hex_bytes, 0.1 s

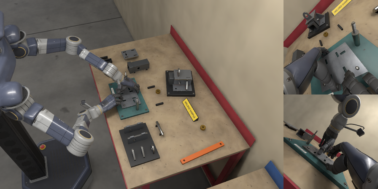R -142 1149 930, 58 67 46, 52 -74 42, 23, tips 15 28 124, 23 66 125, 6 65 125, -10 41 66, -21 39 59. L -91 1165 1002, -12 99 -4, -93 -13 -34, 96, tips 16 19 118, 20 -113 119, 4 -117 119, -12 -111 119, -28 -108 100. Base. Camera 1197, 0 76 65, 100 0 0

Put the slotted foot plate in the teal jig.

800800800800800800C358008008008008008008008008008008008008008008008008008008008008000008008008008008008008008008007F97F47F8800800800800800800
